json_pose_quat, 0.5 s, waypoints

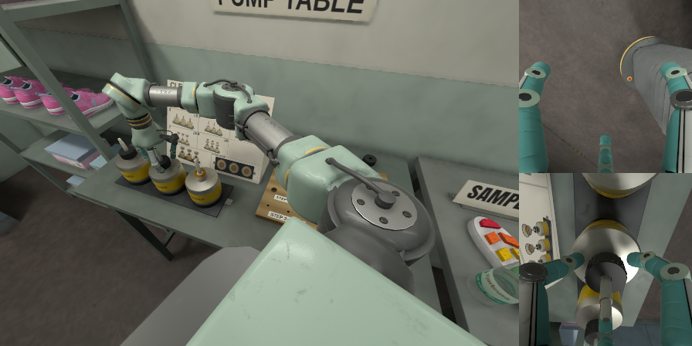R 630 -204 108, 0 0 -100, 7 100 0, 63, tips 0 -39 146, 34 20 147, -34 20 146. L 301 384 188, 0 0 -100, 33 -95 0, 142, tips 0 82 147, 71 -41 147, -71 -41 147. Base. Head -50 48. Camera 76 -59 566, 43 -52 -74, -77 -64 0
{"right": {"position": [0.630, -0.204, 0.108], "rotation": [0.000, 0.033, 0.999, 0.000], "gripper": 0.063, "thumb": [0.000, -0.039, 0.146], "index": [0.034, 0.020, 0.147], "middle": [-0.034, 0.020, 0.146]}, "left": {"position": [0.301, 0.384, 0.188], "rotation": [0.000, 0.986, 0.165, -0.002], "gripper": 0.142, "thumb": [0.000, 0.082, 0.147], "index": [0.071, -0.041, 0.147], "middle": [-0.071, -0.041, 0.147]}, "base": [0.000, 0.000, 0.000], "head": [-0.877, 0.836]}

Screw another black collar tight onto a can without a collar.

{"right": {"position": [0.630, -0.204, 0.107], "rotation": [0.000, -0.120, 0.993, 0.000]}}
